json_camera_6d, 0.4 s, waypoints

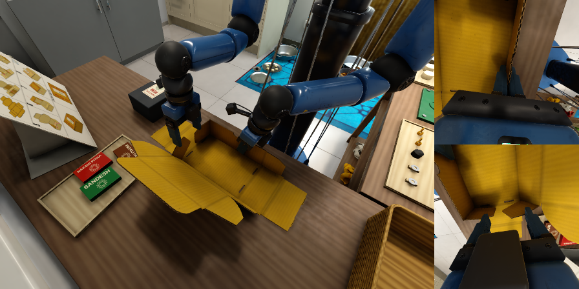R -89 -34 608, 3 66 75, -60 61 -52, 75. L 83 11 656, -23 48 85, 61 -61 51, 7. Base. Camera 1308, 2 -63 -78
{"right": {"position": [-0.089, -0.034, 0.608], "rotation": [0.799, 0.435, -0.415, -0.601, 0.609, -0.518], "gripper": 0.075}, "left": {"position": [0.083, 0.011, 0.656], "rotation": [-0.761, -0.630, 0.153, 0.607, -0.608, 0.512], "gripper": 0.007}, "base": [0.000, 0.000, 0.000]}

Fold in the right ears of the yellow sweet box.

{"right": {"position": [-0.071, -0.044, 0.635], "rotation": [0.799, 0.434, -0.416, -0.600, 0.617, -0.509], "gripper": 0.075}, "left": {"position": [0.082, 0.013, 0.662], "rotation": [-0.760, -0.632, 0.152, 0.609, -0.611, 0.505], "gripper": 0.001}, "base": [0.000, 0.000, 0.000]}
